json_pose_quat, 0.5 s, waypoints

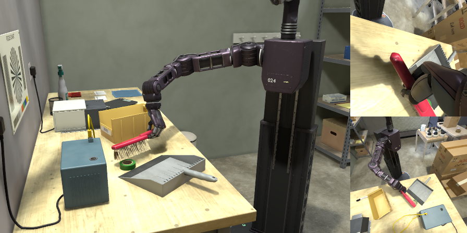R 528 -387 71, 23 -41 -88, -2 91 -42, 2, tips 13 25 102, 16 41 103, 4 38 102, -11 42 103, -23 48 91. Camera 1487 415 556, -78 -55 -30, -58 82 0
{"arm": {"position": [0.528, -0.387, 0.071], "rotation": [0.111, -0.035, 0.970, -0.214], "gripper": 0.002, "thumb": [0.013, 0.025, 0.102], "index": [0.016, 0.041, 0.103], "middle": [0.004, 0.038, 0.102], "ring": [-0.011, 0.042, 0.103], "little": [-0.023, 0.048, 0.091]}}

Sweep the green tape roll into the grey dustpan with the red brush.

{"arm": {"position": [0.536, -0.328, 0.103], "rotation": [0.115, -0.037, 0.968, -0.222], "gripper": 0.000, "thumb": [0.013, 0.051, 0.093], "index": [0.017, 0.028, 0.097], "middle": [0.004, 0.035, 0.100], "ring": [-0.008, 0.028, 0.094], "little": [-0.021, 0.044, 0.090]}}
